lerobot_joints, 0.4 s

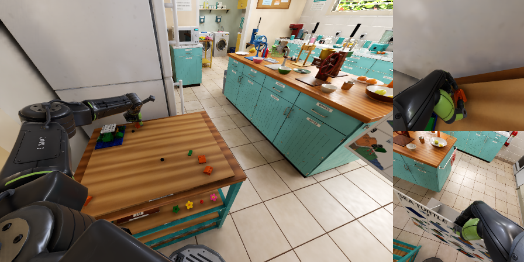R joints 134 52 -87 46 -104 112 -128, 477 -503 1290, 7 41 -91, 54 -78 -32, 0, tips 15 41 125, 19 53 126, 4 54 126, -13 53 122, -27 52 109. L joints 95 64 -115 67 62 -63 84, 533 603 869, 1 -1 -100, -38 -93 1, 16, tips 17 -25 107, 17 -68 108, 6 -44 74, -10 -40 66, -22 -40 59. Torso joints 385. Base. Head 24 41. Camera 100 33 1361, 69 30 -66, 40 -92 0
{"right_j1.pos": 133.6, "right_j2.pos": 52.0, "right_j3.pos": -86.6, "right_j4.pos": 45.9, "right_j5.pos": -103.7, "right_j6.pos": 112.3, "right_j7.pos": -128.3, "right_grip.pos": 0, "right_thumb_x.pos": 14.9, "right_thumb_y.pos": 40.6, "right_thumb_z.pos": 124.5, "right_index_x.pos": 19.5, "right_index_y.pos": 53.4, "right_index_z.pos": 125.9, "right_middle_x.pos": 3.7, "right_middle_y.pos": 53.8, "right_middle_z.pos": 125.5, "right_ring_x.pos": -12.8, "right_ring_y.pos": 52.5, "right_ring_z.pos": 121.7, "right_little_x.pos": -27.3, "right_little_y.pos": 51.6, "right_little_z.pos": 109.0, "left_j1.pos": 95.5, "left_j2.pos": 64.0, "left_j3.pos": -114.9, "left_j4.pos": 66.6, "left_j5.pos": 62.1, "left_j6.pos": -62.8, "left_j7.pos": 83.8, "left_grip.pos": 16, "left_thumb_x.pos": 17.2, "left_thumb_y.pos": -25.4, "left_thumb_z.pos": 106.7, "left_index_x.pos": 17.2, "left_index_y.pos": -68.4, "left_index_z.pos": 107.8, "left_middle_x.pos": 6.4, "left_middle_y.pos": -43.8, "left_middle_z.pos": 74.3, "left_ring_x.pos": -9.5, "left_ring_y.pos": -40.4, "left_ring_z.pos": 65.7, "left_little_x.pos": -21.6, "left_little_y.pos": -39.5, "left_little_z.pos": 59.2, "t1.pos": 384.7, "forward.pos": 0.0, "left.pos": 0.0, "turn_left.pos": 0.0, "pan.pos": 23.5, "tilt.pos": 41.3}

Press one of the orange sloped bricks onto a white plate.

{"right_j1.pos": 133.7, "right_j2.pos": 51.8, "right_j3.pos": -86.6, "right_j4.pos": 45.6, "right_j5.pos": -103.7, "right_j6.pos": 112.4, "right_j7.pos": -128.4, "right_grip.pos": 0, "right_thumb_x.pos": 20.7, "right_thumb_y.pos": 60.6, "right_thumb_z.pos": 116.5, "right_index_x.pos": 19.5, "right_index_y.pos": 38.8, "right_index_z.pos": 119.8, "right_middle_x.pos": 4.1, "right_middle_y.pos": 51.0, "right_middle_z.pos": 124.7, "right_ring_x.pos": -12.8, "right_ring_y.pos": 50.5, "right_ring_z.pos": 120.7, "right_little_x.pos": -27.3, "right_little_y.pos": 51.6, "right_little_z.pos": 108.9, "left_j1.pos": 95.5, "left_j2.pos": 64.0, "left_j3.pos": -114.9, "left_j4.pos": 66.7, "left_j5.pos": 62.1, "left_j6.pos": -62.8, "left_j7.pos": 83.9, "left_grip.pos": 8, "left_thumb_x.pos": 17.2, "left_thumb_y.pos": -30.4, "left_thumb_z.pos": 106.7, "left_index_x.pos": 17.2, "left_index_y.pos": -63.4, "left_index_z.pos": 107.8, "left_middle_x.pos": 6.4, "left_middle_y.pos": -43.8, "left_middle_z.pos": 74.4, "left_ring_x.pos": -9.5, "left_ring_y.pos": -40.4, "left_ring_z.pos": 65.8, "left_little_x.pos": -21.4, "left_little_y.pos": -39.6, "left_little_z.pos": 58.7, "t1.pos": 384.7, "forward.pos": 0.0, "left.pos": -0.1, "turn_left.pos": 0.0, "pan.pos": 23.5, "tilt.pos": 41.3}
